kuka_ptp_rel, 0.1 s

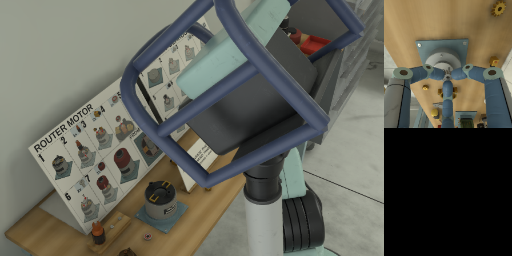R joints 52 48 73 0 46 -19, 347 -531 64, -2 -16 -99, 84 -54 7, 14, tips 0 -15 132, 13 8 132, -14 7 132. Torso joints 256. Base. Camera -175 620 1086, 40 -64 -66, -85 -53 0

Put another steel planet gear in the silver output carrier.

GRIP(0.0)
